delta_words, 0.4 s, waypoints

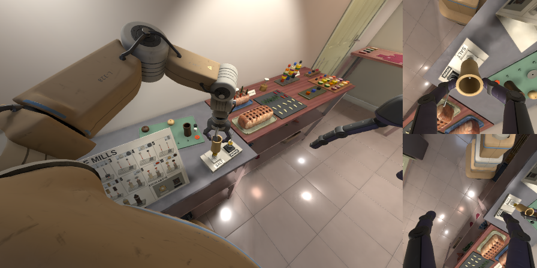R 323 241 148, 0 100 0, -87 0 50, 126, tips 0 -74 146, 0 74 147. L 71 481 395, 3 99 13, -98 -1 22, 42, tips 0 29 146, 0 -30 146. Base. Head 30 48. Camera 679, 0 75 67, 100 0 0

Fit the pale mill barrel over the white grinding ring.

L down 66 tipaway 0 close 14t500483495i500524492 B500500500
